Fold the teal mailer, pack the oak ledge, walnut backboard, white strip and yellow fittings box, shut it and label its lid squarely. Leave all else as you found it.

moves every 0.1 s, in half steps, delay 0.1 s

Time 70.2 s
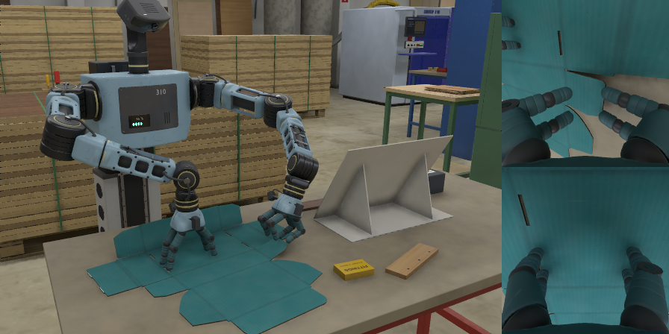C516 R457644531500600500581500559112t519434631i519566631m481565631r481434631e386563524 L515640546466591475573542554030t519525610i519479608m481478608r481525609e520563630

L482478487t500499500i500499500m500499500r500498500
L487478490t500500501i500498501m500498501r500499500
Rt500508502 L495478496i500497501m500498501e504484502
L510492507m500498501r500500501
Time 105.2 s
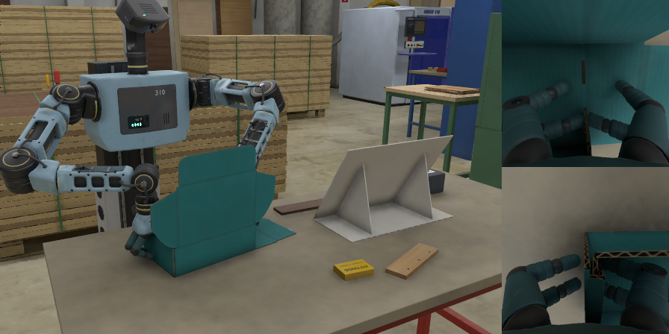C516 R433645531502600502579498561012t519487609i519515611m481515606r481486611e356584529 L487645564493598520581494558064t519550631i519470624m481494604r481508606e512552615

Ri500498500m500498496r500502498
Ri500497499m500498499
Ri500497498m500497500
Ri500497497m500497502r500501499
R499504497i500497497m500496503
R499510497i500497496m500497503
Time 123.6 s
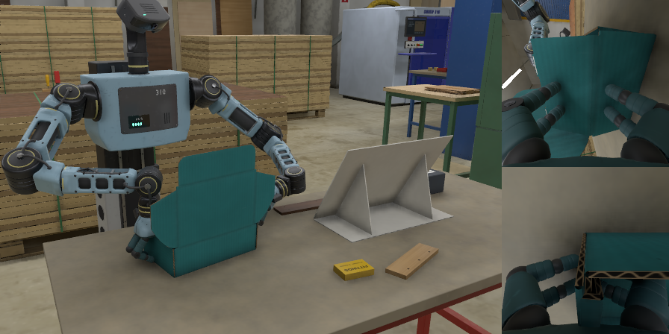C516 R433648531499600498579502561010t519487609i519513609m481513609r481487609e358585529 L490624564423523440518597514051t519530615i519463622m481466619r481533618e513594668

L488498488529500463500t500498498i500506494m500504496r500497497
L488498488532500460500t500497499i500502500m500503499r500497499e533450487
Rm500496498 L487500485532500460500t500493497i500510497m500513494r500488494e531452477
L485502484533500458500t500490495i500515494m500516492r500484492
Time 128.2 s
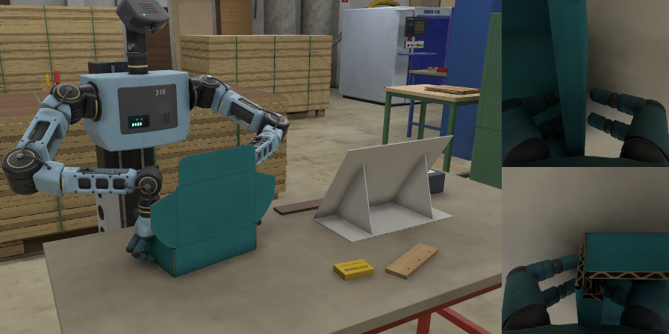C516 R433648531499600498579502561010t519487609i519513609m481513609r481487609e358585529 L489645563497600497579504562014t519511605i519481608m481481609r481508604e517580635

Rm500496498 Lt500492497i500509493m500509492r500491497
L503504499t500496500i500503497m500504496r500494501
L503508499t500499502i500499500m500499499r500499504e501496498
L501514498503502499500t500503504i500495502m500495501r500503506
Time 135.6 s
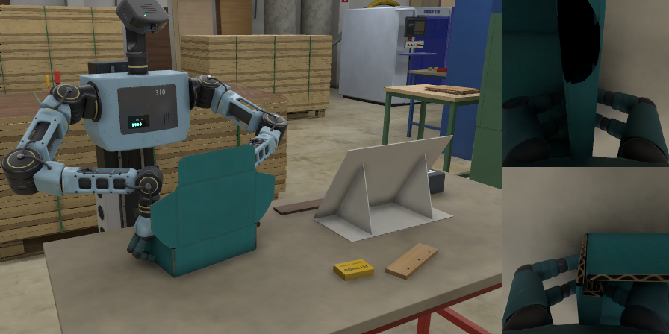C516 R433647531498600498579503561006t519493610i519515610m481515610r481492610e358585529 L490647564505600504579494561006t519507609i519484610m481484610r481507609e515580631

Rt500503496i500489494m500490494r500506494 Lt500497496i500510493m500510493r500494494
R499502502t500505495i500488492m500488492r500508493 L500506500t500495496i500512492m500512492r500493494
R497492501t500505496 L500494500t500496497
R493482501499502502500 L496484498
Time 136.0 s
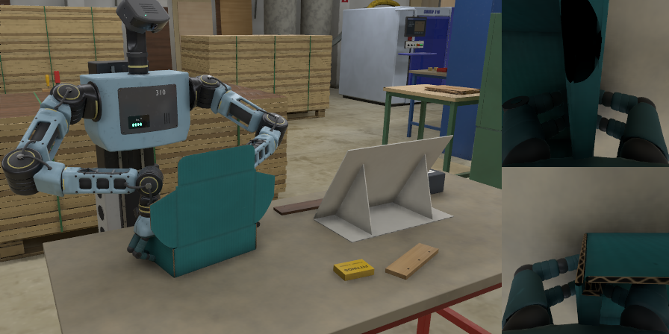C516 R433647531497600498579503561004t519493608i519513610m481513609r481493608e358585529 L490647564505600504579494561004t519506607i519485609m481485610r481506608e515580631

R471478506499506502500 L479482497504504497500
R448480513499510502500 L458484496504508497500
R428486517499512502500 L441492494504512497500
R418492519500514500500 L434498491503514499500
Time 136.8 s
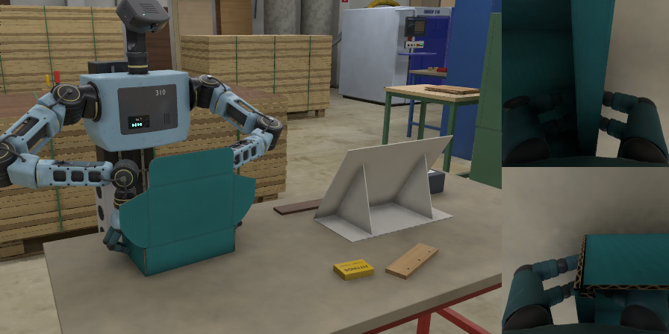C516 R415644534497600498585503552004t519492608i519512609m481513609r481493608e342580530 L475645560506600505585492553004t519507608i519487608m481487608r481507608e511581624

R431506516499514502500 L442510493500512500500
R449512514i500491494r500507495 L458516496500510500500
R470520508502506501500 L477522498
R485522504 L491524500
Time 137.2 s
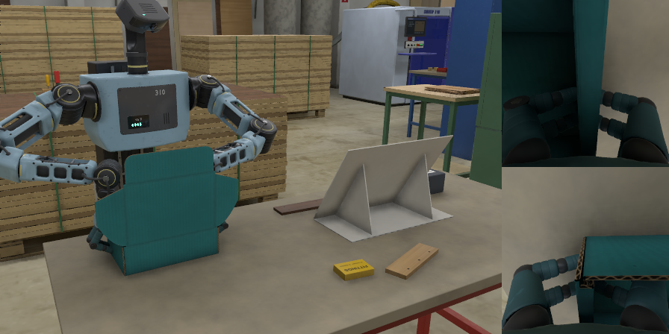C516 R404645537497600497588504547004t519492609i519512609m481513609r481493608e332575533 L466646559507600505588492547004t519507608i519487608m481487607r481507608e506582619

L496524503
Rr500506497
hold
Rm500491495r500507496
hold
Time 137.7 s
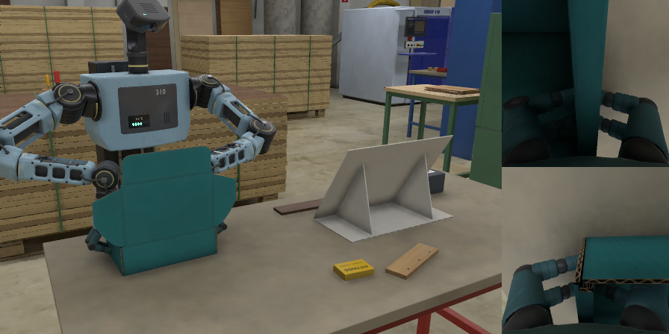C516 R404645537497600498589504546004t519492608i519512608m481513607r481493606e331574534 L465647558506600504588493546003t519507607i519488606m481488605r481508606e505583618

hold
R496512500t500502499i500495498m500495498r500503499 L499516502t500498499i500504498m500503499r500496498
R496510500t500500501i500500501m500499500r500500501 L499514502t500499500i500500501m500500501r500499500
Rt500498500i500502500m500502500r500498500 Lt500502500i500498500m500498500r500502500
R495506502t500496500i500504500m500504500r500496500 L499510502t500504500i500496500m500496500r500504500
R496488500t500488500i500510500m500510501r500487501 L499492502t500512501i500490502m500490502r500512501
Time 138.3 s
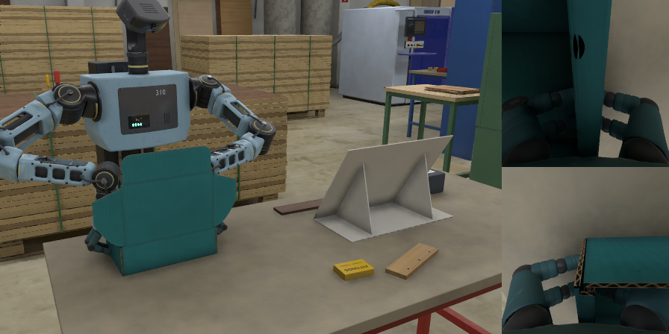C516 R403646537497600498589504546008t519491608i519515608m481516608r481491607e331575534 L465647558506600504589493546008t519510607i519485607m481486606r481510607e505583619

R497464501t500484502i500516503m500515505r500482503 L499472502t500515503i500484506m500484507r500519504
R502430501t500486503i500514504m500516506 L497438501t500515503i500489505m500489505r500515504e511470492
R503404504t500492502i500506502m500507503r500491503 L497406501t500508502i500495502m500494503r500508503
R503392504i500501500m500500499 L497390501
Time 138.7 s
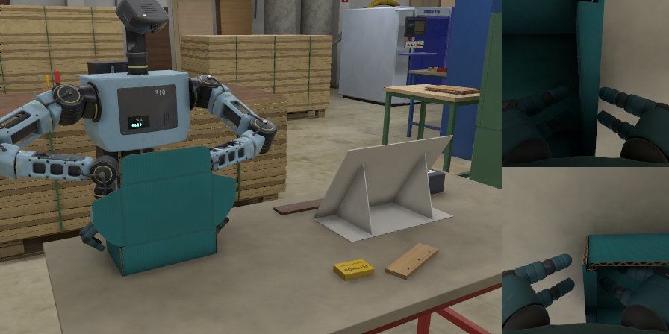C516 R403638537497600498589504546037t519475611i519527611m481529613r481475610e329572533 L465640558506600504588492546036t519526610i519473611m481474611r481526610e506580618

R503394504i500499499m500498498 L497394501
R503416504 L498416499
R501442503 L498442499
R501468503 L498468499
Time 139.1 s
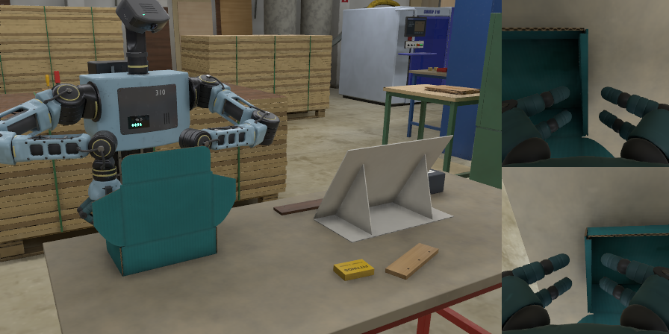C516 R403623537497600498589504546036t519474611i519526611m481527611r481474611e329568532 L465625558507600504588492546036t519526610i519474611m481474611r481526611e508574616

L499484502
hold
hold
L501500503
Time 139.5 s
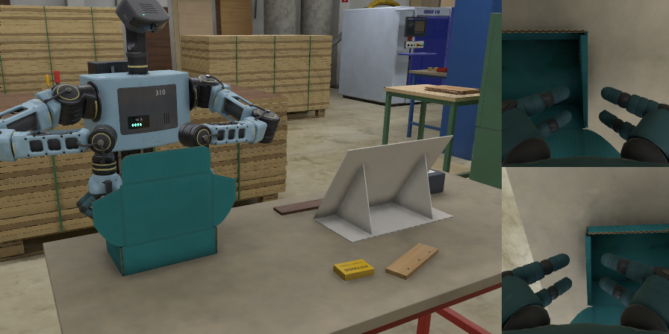C516 R404621537497600498589504546036t519474611i519526611m481527611r481474611e329567532 L465623558506600505588492546036t519526610i519474611m481474611r481526611e508573616

hold
hold
hold
L501500507
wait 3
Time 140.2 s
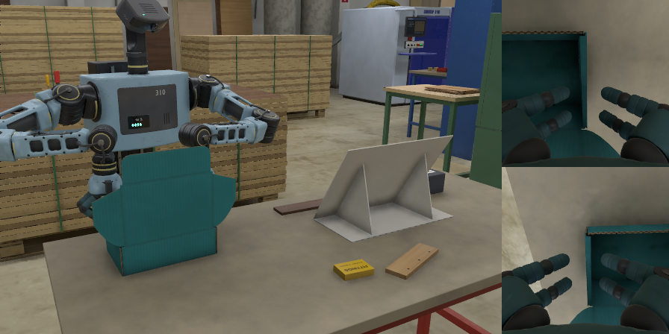C516 R404621537497600499589504546036t519474611i519526611m481527611r481474611e329567532 L465623558506600505588492546036t519526610i519474611m481474611r481526611e508573616

L500498504
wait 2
R498498504 Lt500501501
L501500503t500505507i500495506m500495506r500505506
Lt500517516i500482516m500482516r500517516
Lt500530519i500469520m500469520r500531520
R501500503 Lt500533513i500469515m500469515r500531515
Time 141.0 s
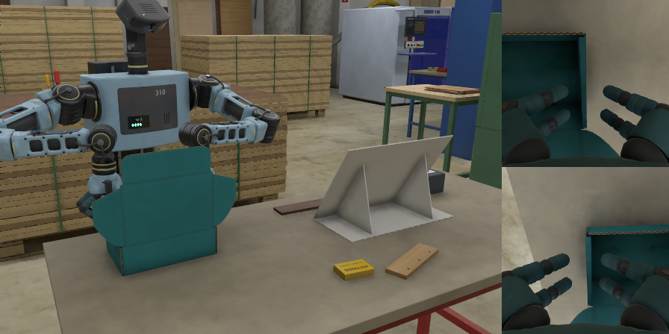C516 R403621537497600498589504546036t519474611i519526611m481527611r481474611e329567532 L465623558506600505588492546047t519532618i519469617m481469617r481531617e508573616

Li500475506m500475506r500525506
Lt500510501i500486501r500514501
Lt500504500
Lm500498500
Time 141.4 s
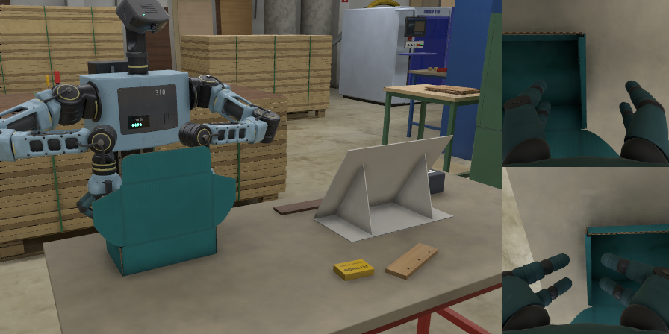C516 R403621537497600498589504546036t519474611i519526611m481527611r481474611e329567532 L465623558506600505588492546112t519565631i519436631m481436631r481564631e508573616

Lt500501500
Rt500495506i500505506m500505506r500495506
Rt500483516i500517516m500517516r500482516
Rt500470520i500531520m500531520r500469520
Rt500467513i500531515m500531515r500469515
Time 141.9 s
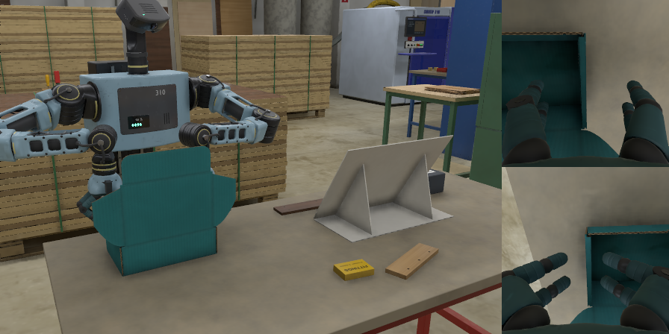C516 R403622537497600499589504546056t519463622i519535620m481536621r481465621e329567532 L465623558506600505588492546112t519566631i519434631m481434631r481566631e508573616

Rt500478505i500525506m500525506r500475506
Ri500514501
Rt500496500
hold
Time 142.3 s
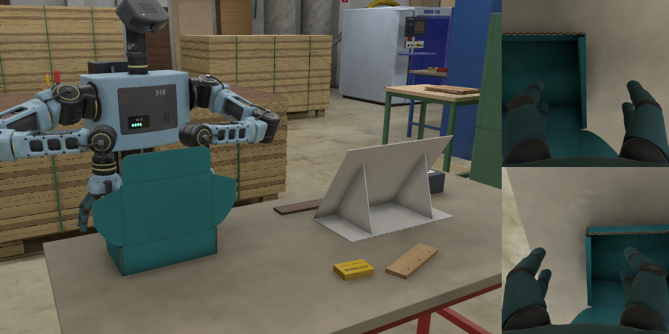C516 R403622537497600499589504546112t519435631i519565631m481565631r481435631e329567532 L465623558506600505588492546112t519566631i519434631m481434631r481566631e508573616

R501496503t500505500i500493500m500493500r500507500 L499498502
R501486503t500507502i500495502m500495502r500505502 L499486502499500502500
R503472504502502496500t500511503i500483504m500483504r500517504 L498470504498502504500
R507450503499512493500t500504500i500496500m500496500r500504500 L499452513497512505500
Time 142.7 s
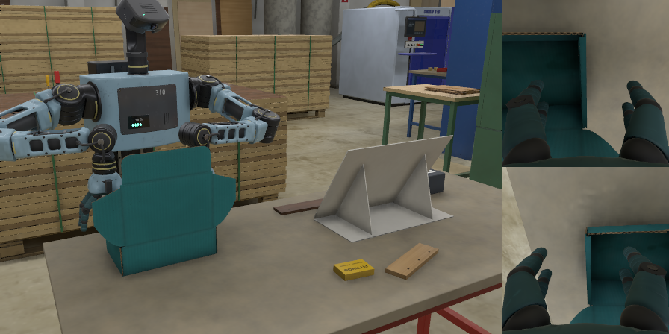C516 R404621537497600499589504546105t519440632i519561632m481561632r481439632e329567532 L465622558506600505589492546112t519566631i519434631m481434631r481566631e508573616

R516424503496524489500i500499499r500501499 L495438524498526508500e524462511
R531394505492542483500t500499498i500502498m500502498r500498498 L493440543499546506500e530452516
R541370506488556479500t500502499i500500499m500499499r500501499e531476477 L490448559502562505500e533456524
R551356504487568476500t500503499i500498499e548476467 L488456572503574504500e531464528
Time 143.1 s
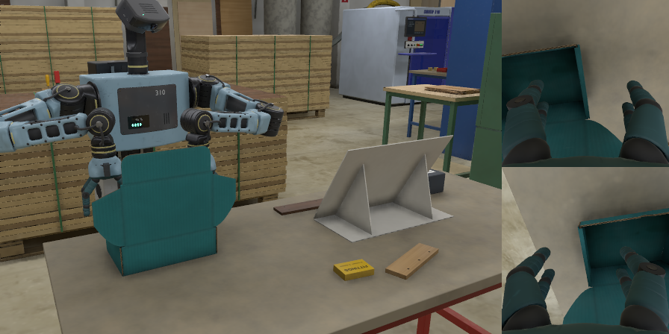C516 R407608537503600496595498532098t519443632i519557632m481556632r481443632e329564531 L464613562503600503595496531112t519566631i519434631m481434631r481566631e511569618

R555350501486572474500t500504501i500494501m500494501r500506501e563470463 L488460578503580504500e532458530
R562356491488574468500t500513501i500479501m500479501r500520501e568462463 L486460582504582502500e529456531
R569368479490572464500t500504500i500496500m500496500r500504500e559450468 L486462582505582503500
R577384463494572460500t500508500i500490500m500490500r500510500e549448475 L485462584505582503500
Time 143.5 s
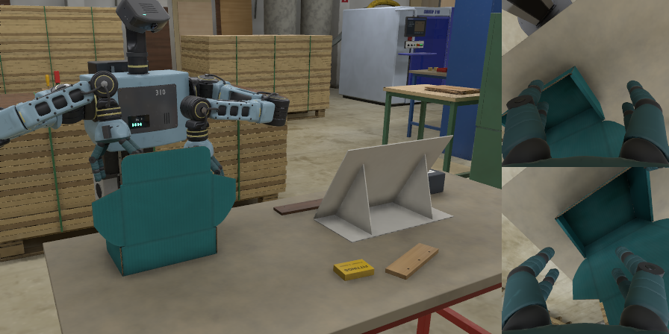C516 R416585536515598485599484494078t519452632i519546633m481545633r481454633e338560526 L462607574503600502599497489112t519566631i519434631m481434631r481566631e516562623

R580396451497570454500t500493499i500510498m500511498r500490498 L486462582505582503500e521468530
R584404442498568453500 L487462580505582503500e521458530
R586410439497566450500 L486464577505578503500e520458529
R586414439497566450500 L488468569504568502500e515472525
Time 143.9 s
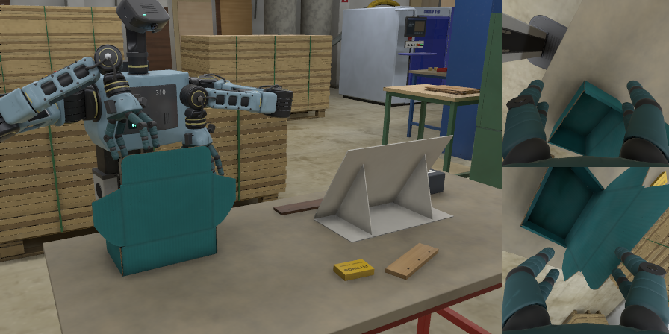C516 R429568528529592475583463459087t519448631i519551631m481551631r481449631e346552523 L459601586503600502584499446112t519566631i519434631m481434631r481566631e520557627

R583418440498562453500i500502500 L491474558504558502500
R575428449497554459500 L494482541504542502500
R562440456496544467500 L496488527504528502500
R542460471495526478500 L497492516
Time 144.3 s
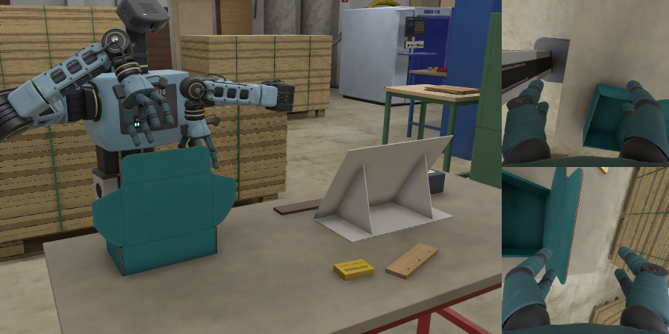C516 R442556518540584463555446436092t519446631i519554631m481554631r481446631e356549521 L458597595503600503564500423112t519566631i519434631m481434631r481566631e522553631

R523476484493512488500
L497498505500502500500
hold
hold
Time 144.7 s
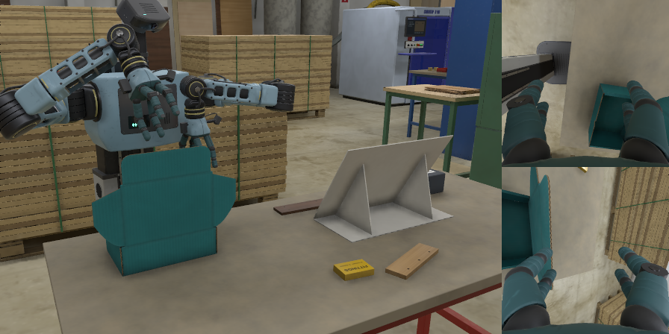C516 R446552515543580458545440434092t519446631i519554631m481554631r481446631e360548520 L458596596503600503561501421112t519566631i519434631m481434631r481566631e522553631

hold
hold
Le500470504
Le500442509
Le500416515
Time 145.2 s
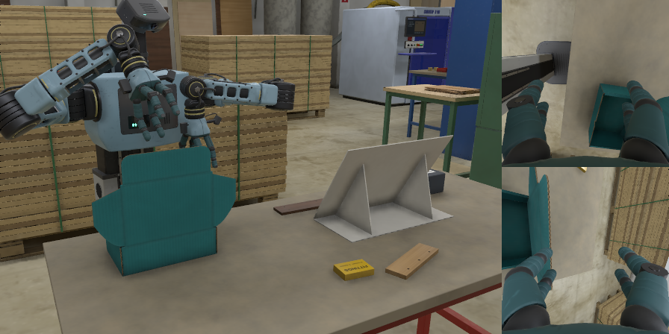C516 R446552515543580457545440434092t519446631i519554631m481554631r481446631e360548520 L458596596503600503561501420112t519566631i519434631m481434631r481566631e522552631

L499498502e496408518
Le490408517
Le486416516
hold
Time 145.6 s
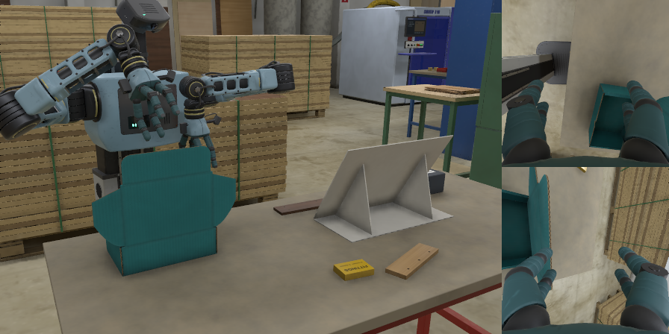C516 R446552515543580457545440434092t519446631i519554631m481554631r481446631e360548520 L458596596503600503561501420112t519566631i519434631m481434631r481566631e521538634

hold
hold
hold
hold
L498490508
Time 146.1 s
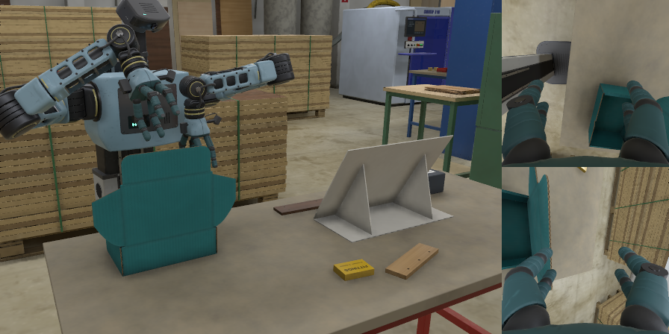C516 R446552515543580457545440434092t519446631i519554631m481554631r481446631e360548520 L458596596503600503561501421112t519566631i519434631m481434631r481566631e520531635

L497478512
L495466520
L496460522
L497464521
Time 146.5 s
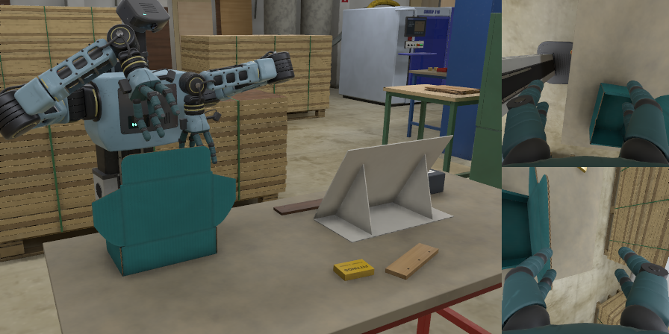C516 R446552515543580457545440434092t519446631i519554631m481554631r481446631e360548520 L457593598503600503561501421112t519566631i519434631m481434631r481566631e520530636

L497472516
L498484510
hold
hold
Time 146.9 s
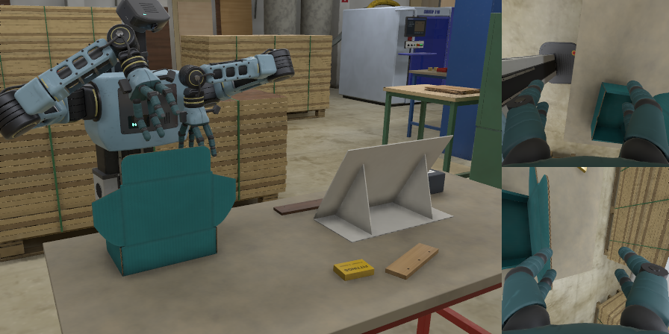C516 R446552515543580457545440434092t519446631i519554631m481554631r481446631e360548520 L457588600503600503561501421112t519566631i519434631m481434631r481566631e520528638

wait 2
B503504501
B507510503
B512518504
B517525506
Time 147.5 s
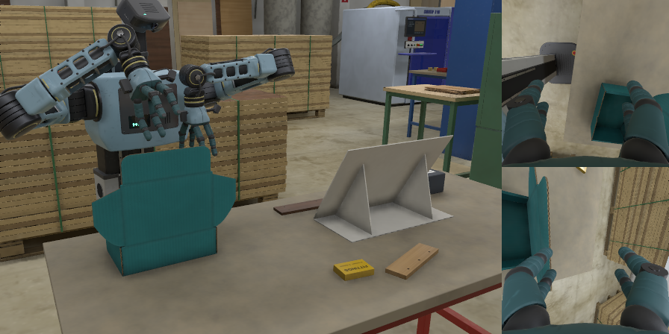C516 R449552515544579458545440434092t519446631i519554631m481554631r481446631e365548520 L459588600503600503561501421112t519566631i519434631m481434631r481566631e525528639

B522532508
L505500504 B526538510
R501498503 B530543511
B534548512
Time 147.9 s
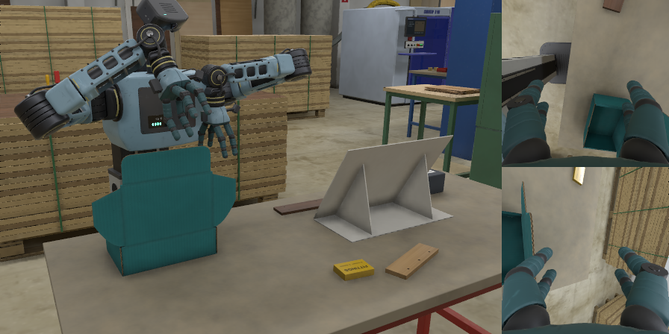C516 R467552517544580459547440435092t519446631i519554631m481554631r481446631e381548520 L475588602503600503563501422112t519566631i519434631m481434631r481566631e538529642

B536553513
B538556514
B540558515
B541560515
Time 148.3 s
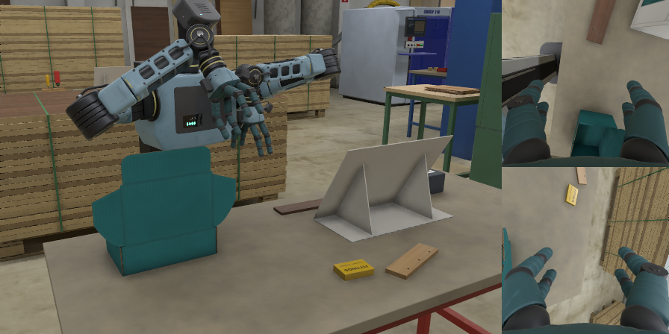C516 R497552521546580460549440437092t519446631i519554631m481554631r481446631e411548521 L502588606503600504566501424112t519566631i519434631m481434631r481566631e563528649

B541561515
B541560515
B540558515
B538556514
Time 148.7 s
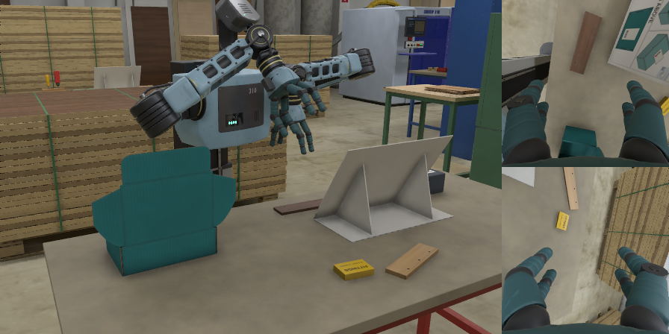C516 R533552527547580462552440439092t519446631i519554631m481554631r481446631e446547523 L534588613502600504569501427112t519566631i519434631m481434631r481566631e593528657

B536553513
B534549512
B530544511
B526538510
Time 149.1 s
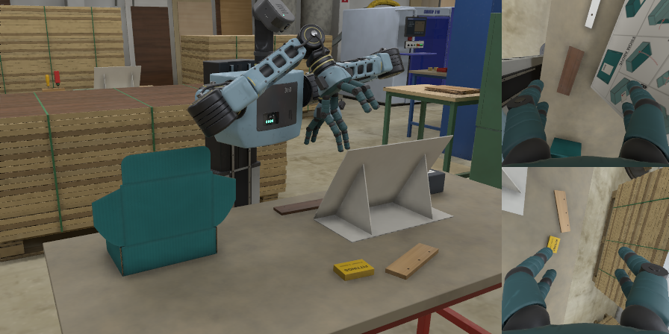C516 R568552535549580464555440441092t519446631i519554631m481554631r481446631e484547527 L566588620502600504572501430112t519566631i519434631m481434631r481566631e625528668

B522531508
B517524506
B512518504
B507511503
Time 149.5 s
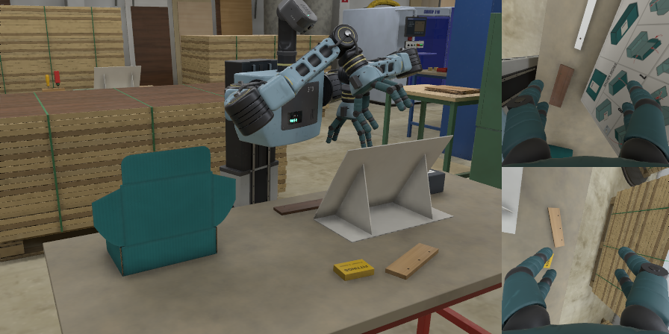C516 R585552539550580465556440443092t519446631i519554631m481554631r481446631e499547529 L581588625502600504573501432112t519566631i519434631m481434631r481566631e637528673

hold
hold
hold
hold
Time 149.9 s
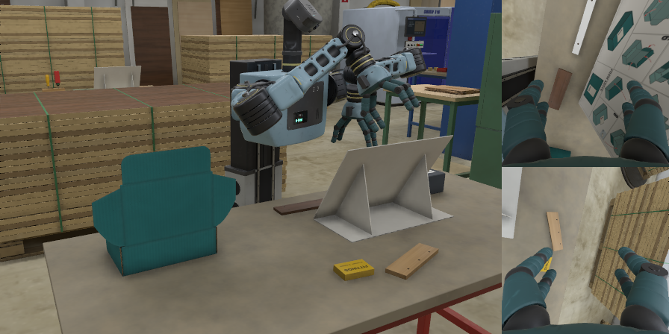C516 R587552540550579465556440443092t519446631i519554631m481554631r481446631e501547530 L583588625502600504574501432112t519566631i519434631m481434631r481566631e638528674

hold
hold
hold
hold
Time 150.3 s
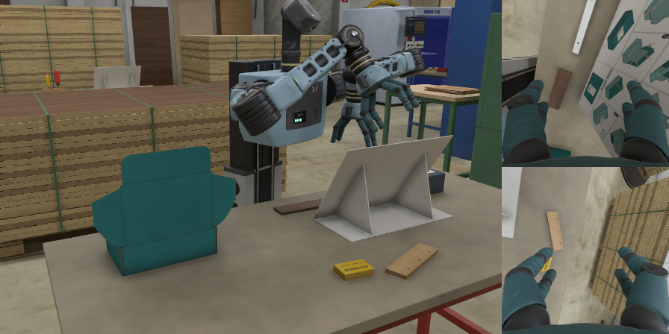C516 R587552539550580466556440443092t519446631i519554631m481554631r481446631e501547530 L583588625502600504574501432112t519566631i519434631m481434631r481566631e638528674

hold
hold
hold
R503516499503500504500
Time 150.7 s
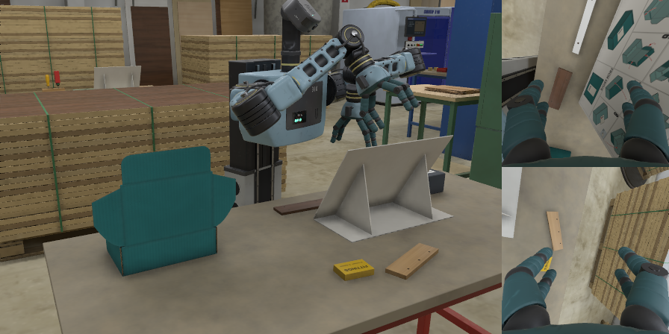C516 R587552539550580466556440443092t519446631i519554631m481554631r481446631e501547530 L583588625502600504574501432112t519566631i519434631m481434631r481566631e638528674

R508536497506500507500
R515570492509500513500
R521602488513500519500
R528634482517500525500
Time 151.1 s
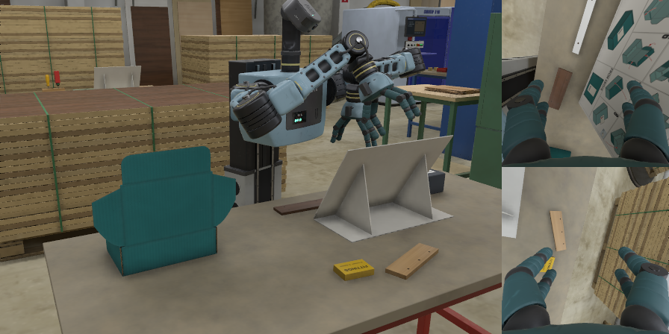C516 R588558538546583468559445441092t519446631i519554631m481554631r481446631e502549530 L583588625502600504574501432112t519566631i519434631m481434631r481566631e638528674

R533656480520500529500
R537668478521500530500
R537674478522500533500e541552512
R537676478522498533500
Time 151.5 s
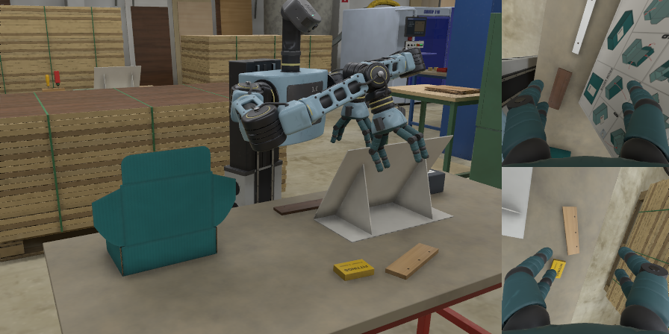C516 R594583535532592478566462436092t519446631i519554631m481554631r481446631e506557530 L583588625502600504574501432112t519566631i519434631m481434631r481566631e638528674

R537676478522498533500
R537676478521498532500
R535670477520500529500
R532652479517500525500
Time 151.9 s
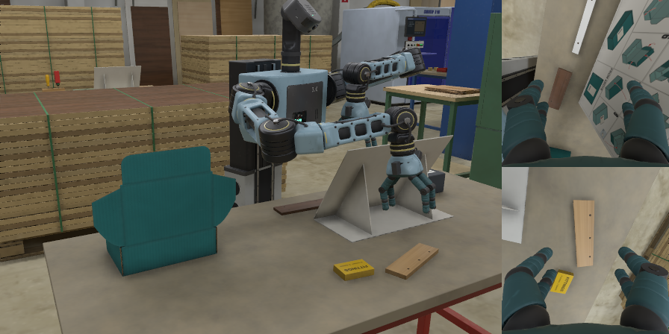C516 R601615531512599492572486432092t519446631i519554631m481554631r481446631e518568535 L583588625502600504574501432112t519566631i519434631m481434631r481566631e638528674

R525626483514500522500
R518592489510500516500
R511558494507500510500
R505530498
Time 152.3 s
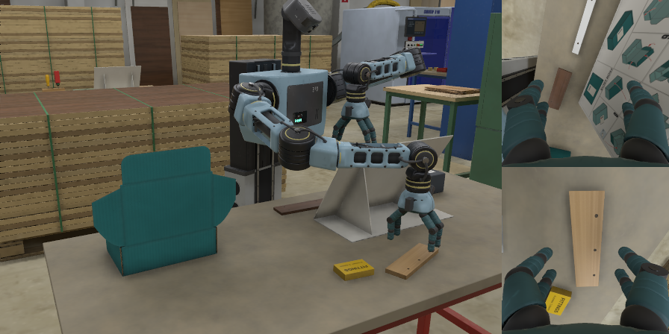C516 R604633529500600500573500432092t519446631i519554631m481554631r481446631e528573542 L583588625502600504574501432112t519566631i519434631m481434631r481566631e638528674

hold
hold
hold
hold
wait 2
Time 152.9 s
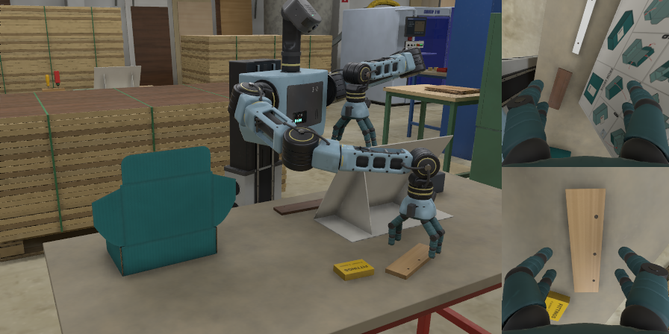C516 R604635528500600500573500432092t519446631i519554631m481554631r481446631e529573543 L583588625502600504574501432112t519566631i519434631m481434631r481566631e638528674

R498498499
hold
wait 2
R497510501t500505500i500495500m500494500r500506500
R498524499
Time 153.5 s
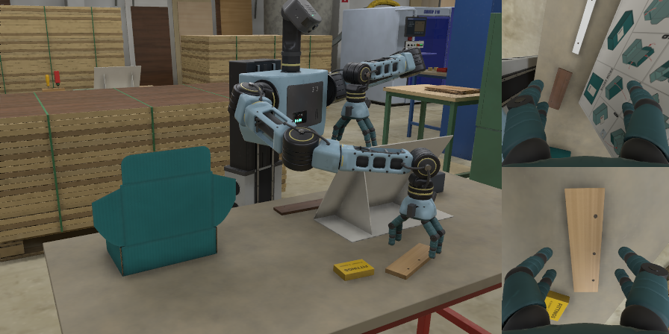C516 R604635528500600500573500432090t519447631i519554631m481553631r481447631e529573543 L583588625502600504574501432112t519566631i519434631m481434631r481566631e638528674

R498538499t500505500i500495500
R498544499t500505500i500495500m500494500r500506500
R497540501t500505500i500495500m500494500r500506500
R497530501t500505500i500495500m500494500r500506500
